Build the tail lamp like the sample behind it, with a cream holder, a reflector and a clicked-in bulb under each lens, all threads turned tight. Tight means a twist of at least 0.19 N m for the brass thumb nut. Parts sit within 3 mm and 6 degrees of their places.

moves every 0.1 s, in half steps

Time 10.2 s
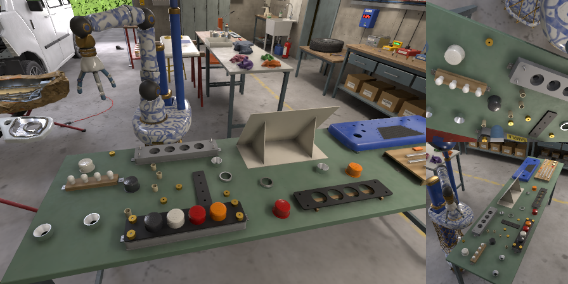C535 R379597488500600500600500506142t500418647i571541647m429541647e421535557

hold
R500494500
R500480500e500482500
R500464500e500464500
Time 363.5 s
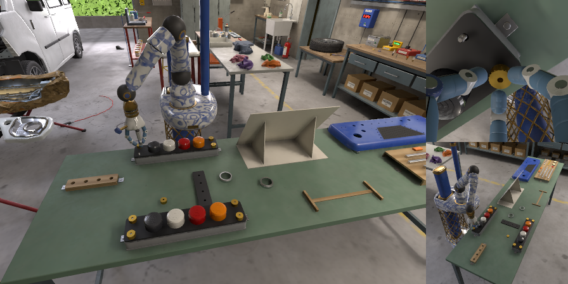C535 R417657474506600499444504583024t500480645i518511646m485511646e463537504

R500500500493390501500t500501500
R500500500493388501500
R499500501494388500500
R500500500496390501500t500499501i501500500m497501500
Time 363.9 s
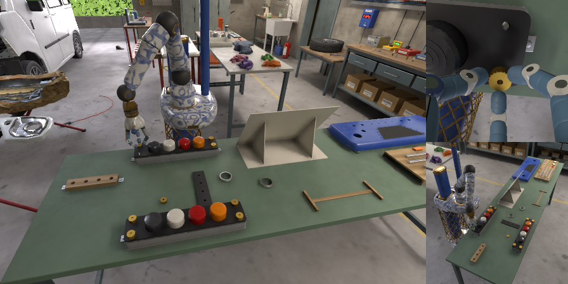C535 R417657474506600499401507515024t500481645i518511646m484512646e456534508

R500500500494390503500
R500498500493388501500
R499498501494390500500t500499500m499500500
R500500500496390501500
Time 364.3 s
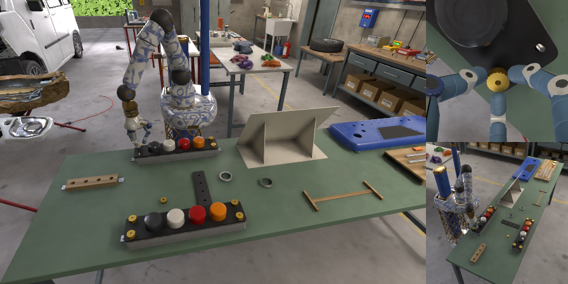C535 R417657474506600499421504438027t500479646i519511647m482512646e450532512

R501500499494390503500t500498501m499499501
R500500500493390501500
R499500501494390500500m499499500e479498513
R500500500496388501500
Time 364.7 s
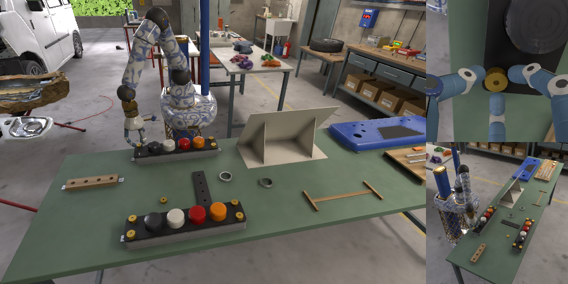C535 R417657474506600499491499400028t500478647i519511647m481511647e445531515

R503500500496388501500
R500500500493390501500
R499500501493390501500
R500500500494390503500
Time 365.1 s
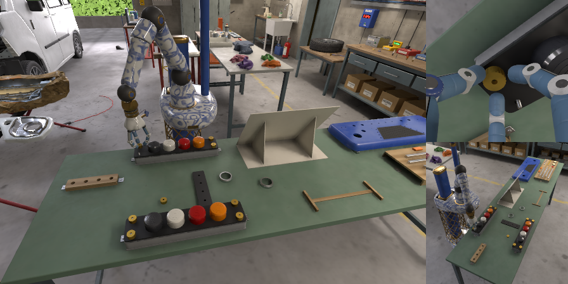C535 R417657474506600498566495425028t500478647i519511647m480511646e440530518

R500500500496388501500
R500500500496388501500
R499500501493390501500
R501500501493390501500
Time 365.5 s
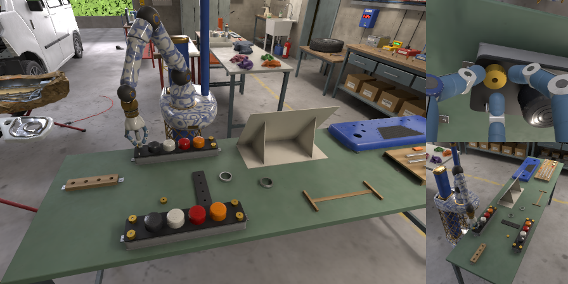C535 R417657474506600498600494498028t500478647i519511647m480511646e434530521

R501500501496390501500
R500500500496390501500
R500504500493388501500
R499506501493396501500t500503500i498499500m502499500
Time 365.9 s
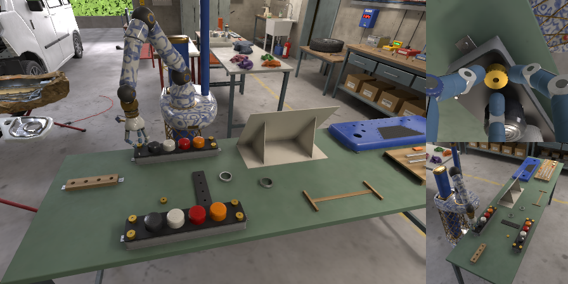C535 R417658474506600498570497571028t500478647i519511647m481511646e429531524

R500506500496434501500t500505500i496498500m504498500e469510511
R500506500t500505500
Rt500499500i499500500m504498500
Rm504498500
Rt500499499m504498500
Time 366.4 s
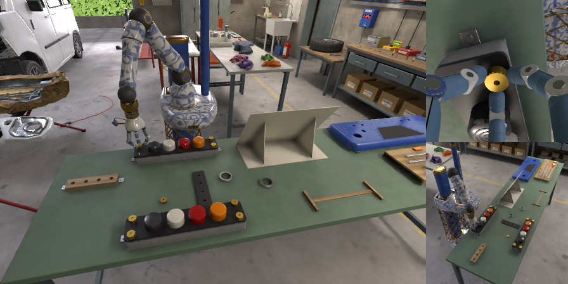C535 R417659474506600498555498583023t500478647i517510647m486508647e425533525

Rm504498500
Rt500504499i496498499m503498499
Rt500507498i492495496m507496496
Rt500510496i487493494m511494493
Rt500508497i490494495m509495495
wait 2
R500500500504548499500
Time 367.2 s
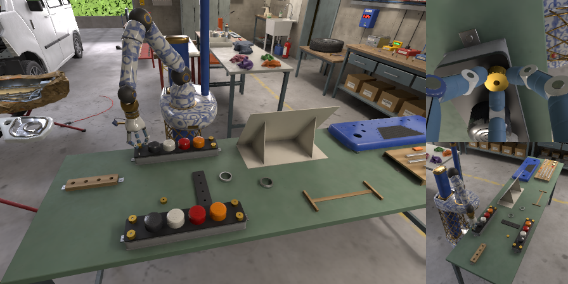C535 R417659474506600498558498581019t500480646i516509646m487507646e425533525

R500500500506596497500
R500498500507616499500
R501498501507618499500t500509496i488494494m510494494
R501500501507618499500t500511495i487493493m512494493
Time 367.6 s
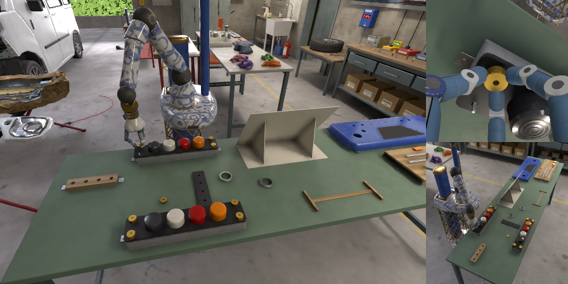C535 R417659474506600499599494510019t500480646i516509646m487507646e430532522

R500498503507618499500i486493493m513493493
R503498503507618499500i487493493m513494493
R503498503506618497500
R503498503506618497500
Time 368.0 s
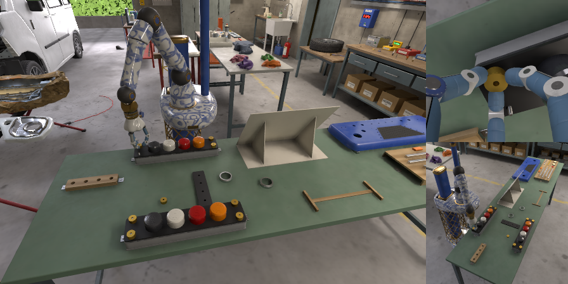C535 R416659474506600498572495431019t500481646i515510646m486507646e436531518

R503498503507618499500
R506498503507618499500
R506498503506618497500
R506498503507618496500
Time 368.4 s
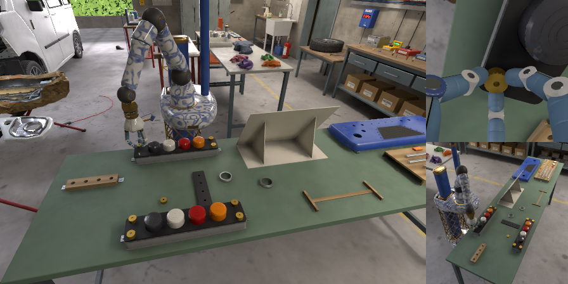C535 R416659474505600498493499400019t500481646i514510646m486507646e441531515

R507498501507618496500
R507498501507618499500
R506498500507618499500i489491494m515494493
R506498500506618497500
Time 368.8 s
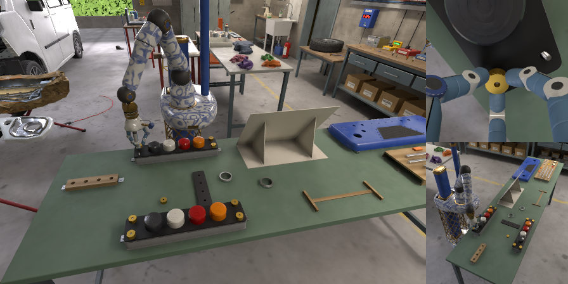C535 R416659474506600499420504441019t500482646i515510646m486509647e447532512

R506498500506618497500
R506500500506618497500
R504500499506618497500t499507497i486494492m512488492
R504500499506618497500i485494492m512487492
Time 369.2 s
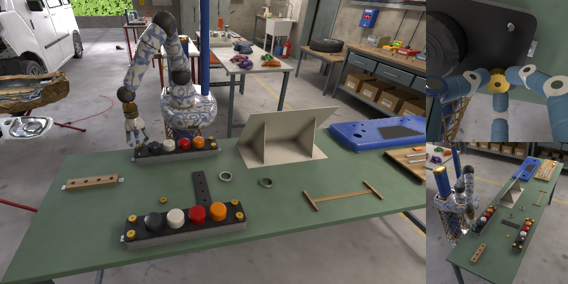C535 R416659474506600499403506524019t500484645i516509647m487512647e453534508

R506500500506618497500i485495492
R506500500506618497500m512487492
R506500500507618499500
R506500500507618499500
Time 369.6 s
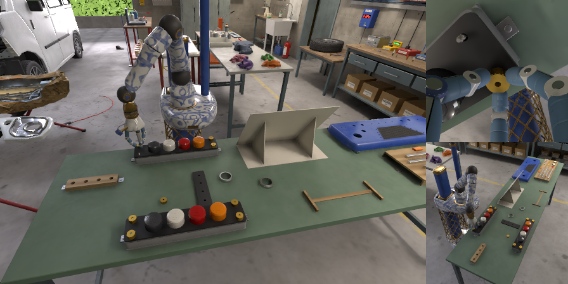C535 R416659474506600498455504589019t500483645i516510646m487511647e460536504

R506498500506610497500t500505498i488496495m510490494e540520478
R506492500503570497500t500502499i496499498m503496498
R504488499501520499500t500500499i500501500m499500500
R503490500499458501500t500499500i500500499m498501500
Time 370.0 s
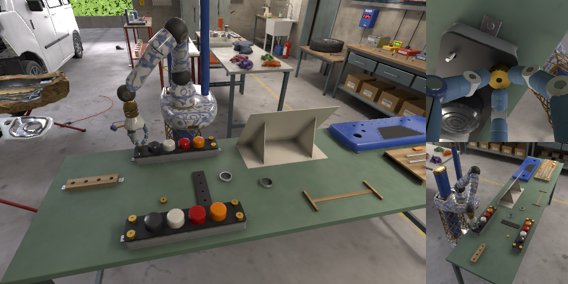C535 R417658474506600498491503600020t500484645i518512647m487511646e465539502

R501496499496412501500t500497500i500500499m497502500
R500500500496392501500t500497500i501500499m497502500
R500500500496388501500
R500500500494388503500i501500500
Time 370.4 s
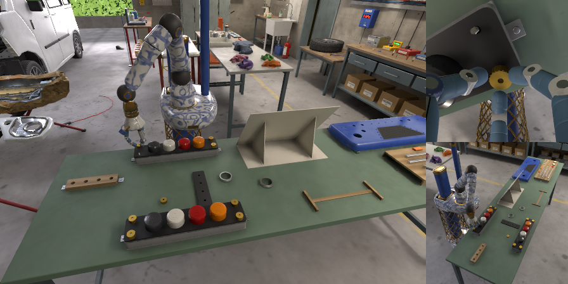C535 R417658474506600499423505564025t500480645i518512646m484513646e460535506

R500500500493390501500
R500500500494390500500t500499501m497501500
R499500501494388500500t500498501m497500500
R500498500493388501500
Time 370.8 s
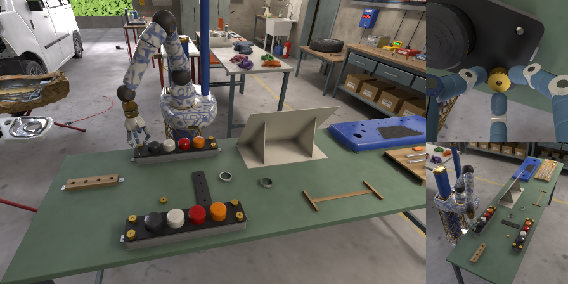C535 R417658474506600499401506487027t500479646i519512646m482513646e453533510

R500498500494390503500m499499500
R500500500494390503500m499499500
R500500500494390500500t500499501
R499500501494390500500
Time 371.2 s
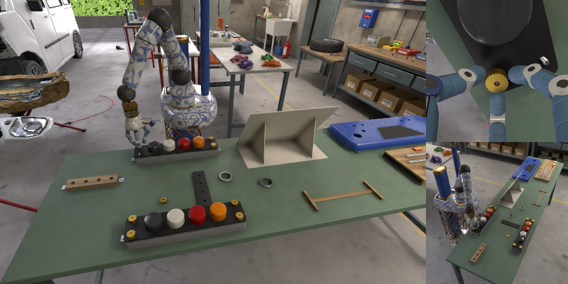C535 R417657474506600499441503419028t500478646i519512646m481512647e447531513

R500500500494388503500m500499500
R500500500494388503500
R500500500496390501500
R500500500494390500500
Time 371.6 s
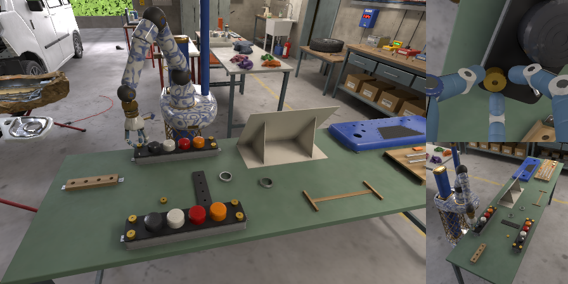C535 R417658474506600499518498402028t500478647i519512646m481511646e442531516

R500500500494390500500
R500500500494388503500
R500500500494390503500
R500500500494390500500
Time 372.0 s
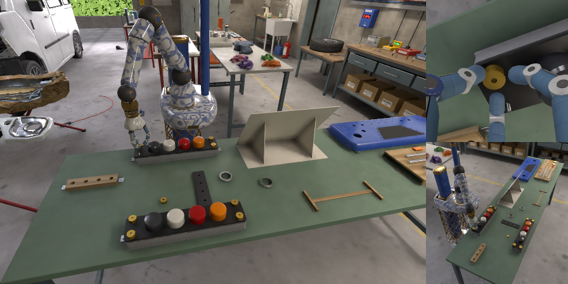C535 R417658474505600499584495446028t500478647i519512646m481511646e437530519

R499500501494388500500
R499500501493388501500
R500500500494390503500
R500500500494390503500
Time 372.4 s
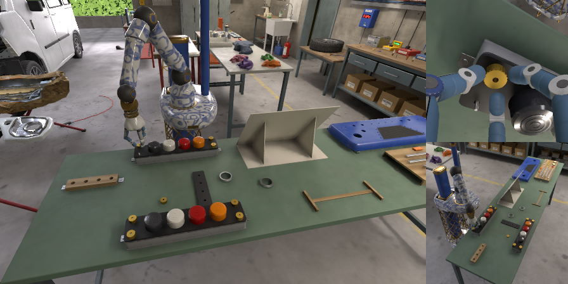C535 R417658474505600499597495525028t500478647i519512646m481511646e431531522

R500500500494390500500e479504513
R501504501494390500500
R501508501494396503500t500503500i499499501m502499500e462512515
R500508500496434501500t500505500i497498501m504498500e462512515
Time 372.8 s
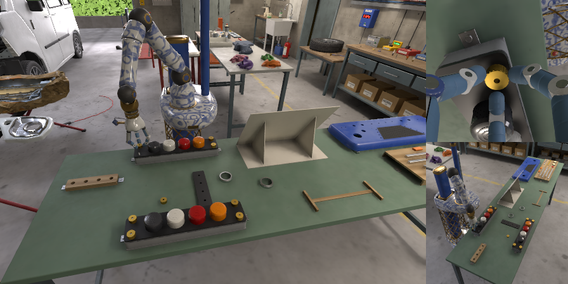C535 R417658474506600499553498585026t500479647i519511647m482510646e425532525

Rt500505500i496497500m504498500e477508508
R500502500t500500499i495497500m504498500
Rt500499499i499499499m504498500
R500502500500500500500m504498500
Rt500504499i495497498m503498499
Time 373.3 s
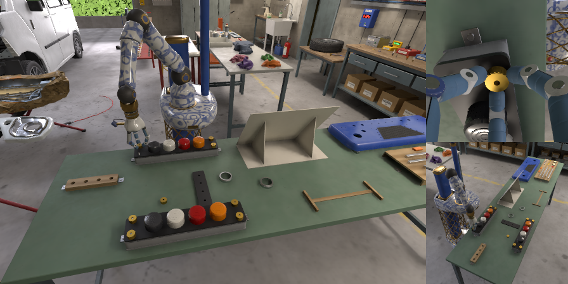C535 R417659474506600498549498587022t500479646i517510647m486508647e422534526

Rt500508498i490494496m507496496
R500500500t500508497i489493495
Rt500508497i488493495m509495495
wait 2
R501500499503548500500
R501500499504596499500
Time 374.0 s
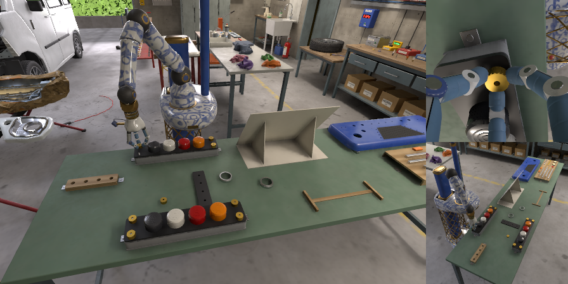C535 R417659474506600499560498580019t500481646i516510647m487508646e423533525

R501500499506616497500
R501498501506620497500t500509496i486492493m510494494
R501498501507620499500t500511495i485492492m512493493
R501500501507618499500
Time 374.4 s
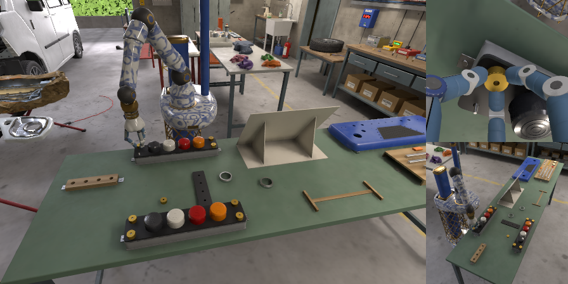C535 R417659474506600498600495506019t500481647i516509647m486507646e429532522

R501500501507618499500
R501498501506618497500
R504498501506618497500m513494492
R504498501506618497500
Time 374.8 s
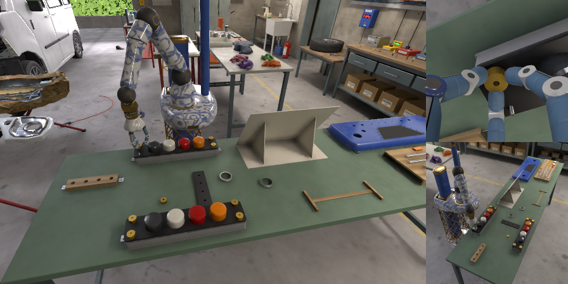C535 R416659474505600498569495428019t500481646i515509647m486507646e435531519

R504498501509620497500
R504498501507620496500
R504498501506618497500
R504498501506618497500i488491493
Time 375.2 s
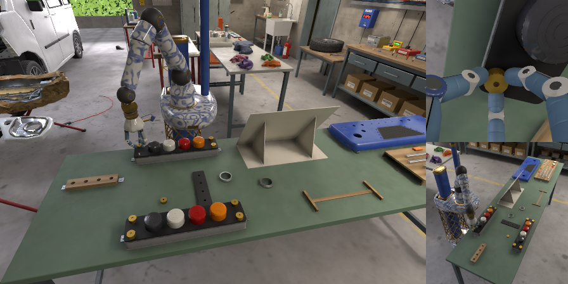C535 R416659474506600499489499401019t500481646i514509647m485508646e441531515

R506498500507618499500
R506498500507618499500
R504498501506618497500
R503498500506620497500t500509496i487493493m514489492
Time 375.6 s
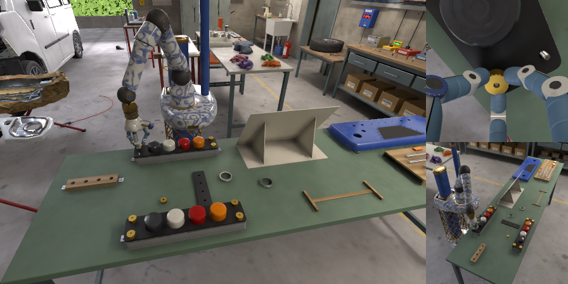C535 R416659474506600499417504444018t500483646i515508647m486511646e447532512

R504498499506618497500
R506498500506618497500
R506498500506618497500
R506498500506618497500i486493492m513488492
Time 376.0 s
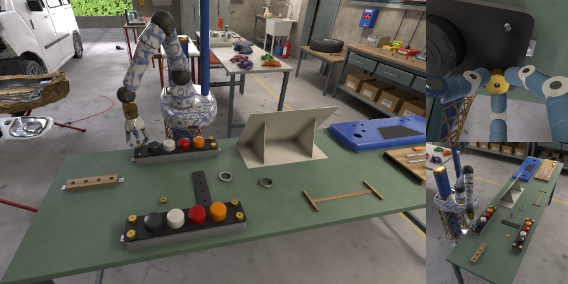C535 R416659474506600499404506527018t500483646i515509647m486511646e453534508

R506498500506618497500
R506498500506618497500t500507497i485494492m513487492
R506498500507618496500m513486492
R506496500506610497500t500506497i488495494m510491494e540518478
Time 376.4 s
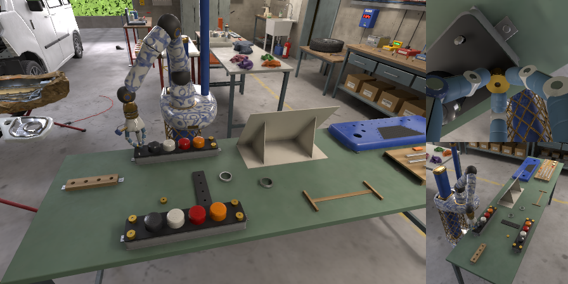C535 R416659474506600498459504591018t500483646i516510647m486510646e459536505

R506492500504570499500t500502499i496498498m503497498
R506488500503520500500t500500499i501500500m499501500
R503488500500460500500t500499500i499500500m498501500
R501494499496414501500t500498500i500500499m497502500
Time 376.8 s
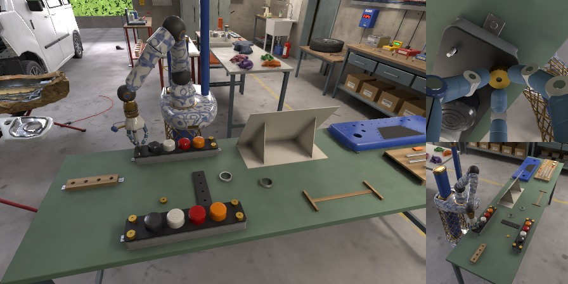C535 R417658474506600499477503597021t500483645i518511648m486511646e463537504

R501500499493392501500t500497500i500500499m497502500
R500500500494388500500i501500499
R499500501496388501500m498501500
R499500501494388503500i501500500
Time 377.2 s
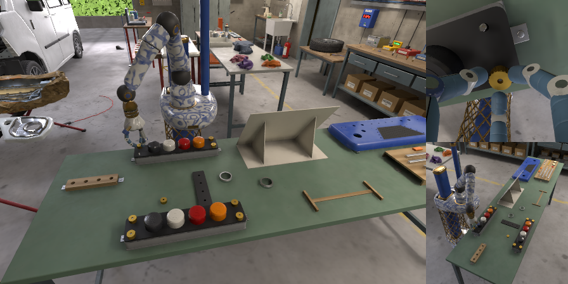C535 R417658474506600499414506550026t500480645i519511647m483513646e456534508

R500500500493388501500t500499501m499500500
R500498500494390500500t500498501m498499500
R500500500496390501500
R500500500496390501500
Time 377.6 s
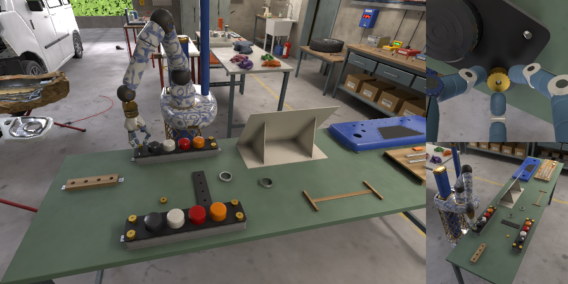C535 R417658474506600499404505472028t500479646i519511647m481512646e450532511

R500500500494388500500
R500500500493388501500
R500500500493390501500
R500498500496390501500
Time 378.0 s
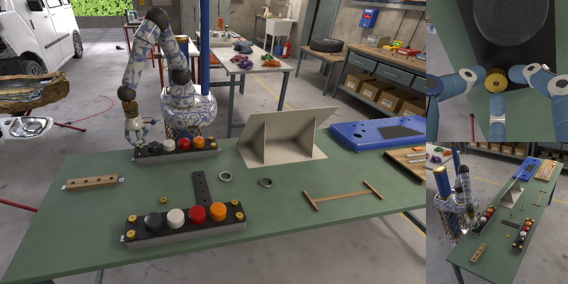C535 R417658474506600499455502411028t500478646i519511647m481512646e444531515

R499498501496390501500
R500500500493388501500
R500500500493390501500
R500500500496390501500
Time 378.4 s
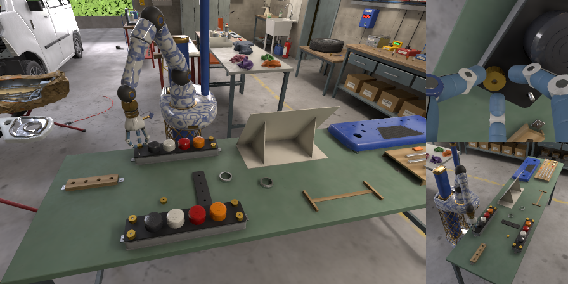C535 R417658474506600499535497406028t500478646i519511647m481512646e439530518

R500500500496390501500
R500500500494390500500
R499500501493388501500
R500500500494388503500
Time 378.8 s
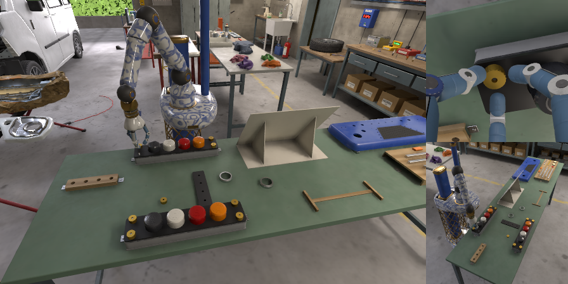C535 R417658474506600499592494462028t500478646i519511647m481512646e433531521

R501500501494390503500
R500500500494390500500
R500500500494390500500
R500500500494390503500
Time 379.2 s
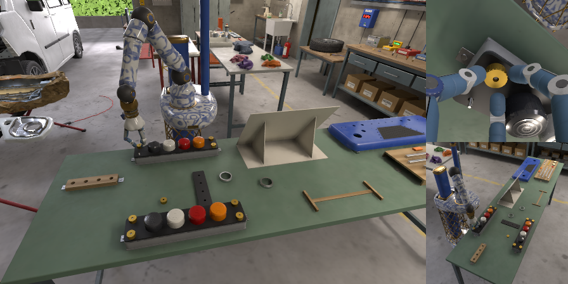C535 R417658474506600499591495541028t500478646i519511647m481512646e427532524

R500504500494390503500
R499508501494396500500t500502501i497498500m501499501
R499508501497434500500t500504501i495497500m503498501e466514514
R501506501497476500500t500505500e476510510
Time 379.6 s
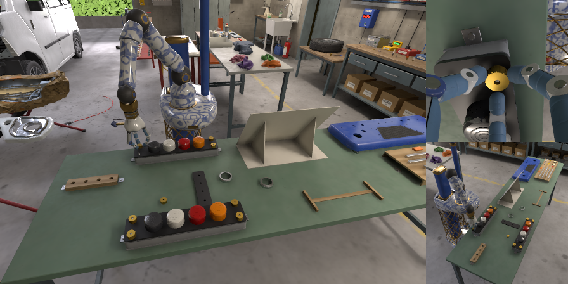C535 R417659474506600499545498589025t500480647i518510647m482511647e421534527

Rt500501500i499499500m505497500
R503502500500500500500m505497499
Rm505497500
Rt500503499i497499499m501499500
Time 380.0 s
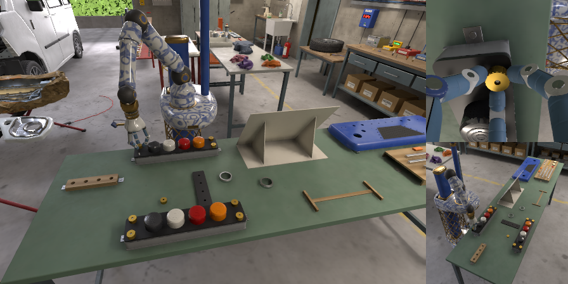C535 R417659474506600498543499590021t500480648i518510648m487508647e420534527

Rt500507497i491495496m504497497
Rt500511496i487493494m509495495
R500500500t500510496i487493494m509495495
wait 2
R500500500503548500500
R500500500504598499500
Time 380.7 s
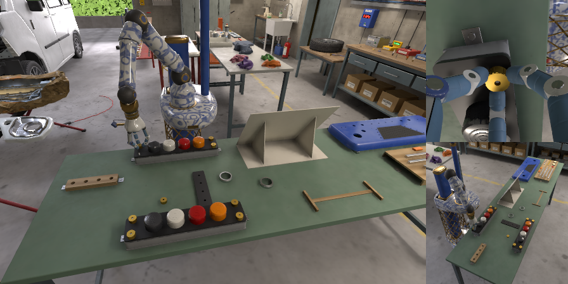C535 R417659474506600498554498584019t500482647i517509647m487508646e421534526

R500498500506618497500m510494495
R501498501506618497500t500511495i486492493m511494494
R501500501507618499500t500512495i485491492m513493493
R501498501507620499500t500512494
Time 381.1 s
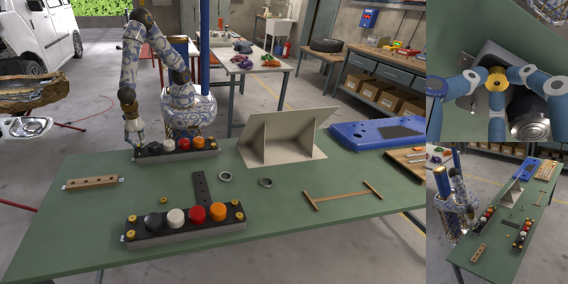C535 R416659474506600498599495513019t500481647i516509647m487507646e427532523

R501498501507620499500
R503498503506618497500
R504498501506618497500
R504498501507618496500
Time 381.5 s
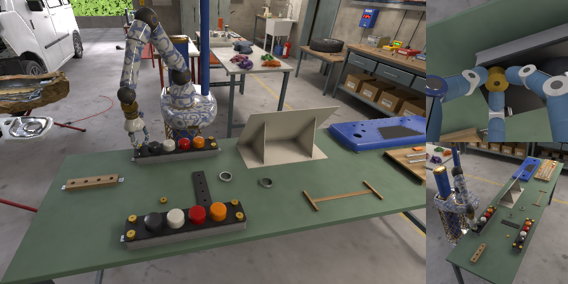C535 R416659474505600498574495432018t500481647i516509647m486507646e433531519

R504498501509618497500
R504498501507620499500
R506498500506620497500
R506498500506618497500m515494492
